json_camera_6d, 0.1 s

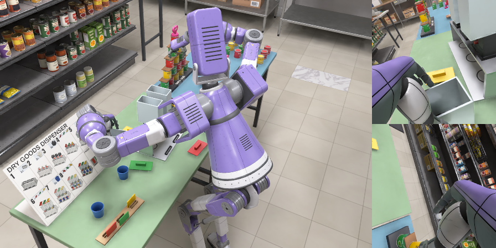R -53 -384 1957, -8 48 88, -99 7 -12, 38, tips 15 10 125, 15 83 126, 6 44 74, -10 40 66. L -355 43 1706, 23 79 57, -20 61 -76, 47, tips 15 -4 125, 15 -89 126, 7 -43 74, -10 -40 66. Base. Camera 1248, 3 -78 -63
{"right": {"position": [-0.053, -0.384, 1.957], "rotation": [0.115, 0.877, -0.467, -0.990, 0.065, -0.122], "gripper": 0.038, "thumb": [0.015, 0.010, 0.125], "index": [0.015, 0.083, 0.126], "middle": [0.006, 0.044, 0.074], "ring": [-0.010, 0.040, 0.066]}, "left": {"position": [-0.355, 0.043, 1.706], "rotation": [0.952, -0.060, -0.299, -0.200, 0.614, -0.763], "gripper": 0.047, "thumb": [0.015, -0.004, 0.125], "index": [0.015, -0.089, 0.126], "middle": [0.007, -0.043, 0.074], "ring": [-0.010, -0.040, 0.066]}, "base": [0.000, 0.000, 0.000]}

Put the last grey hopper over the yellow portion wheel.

{"right": {"position": [-0.053, -0.384, 1.957], "rotation": [0.115, 0.877, -0.467, -0.990, 0.065, -0.122], "gripper": 0.038, "thumb": [0.015, 0.010, 0.125], "index": [0.015, 0.083, 0.126], "middle": [0.006, 0.044, 0.074], "ring": [-0.010, 0.040, 0.065]}, "left": {"position": [-0.355, 0.049, 1.711], "rotation": [0.953, -0.059, -0.298, -0.201, 0.615, -0.762], "gripper": 0.042, "thumb": [0.015, -0.008, 0.125], "index": [0.015, -0.085, 0.126], "middle": [0.007, -0.044, 0.073], "ring": [-0.010, -0.040, 0.066]}, "base": [0.000, 0.000, 0.000]}
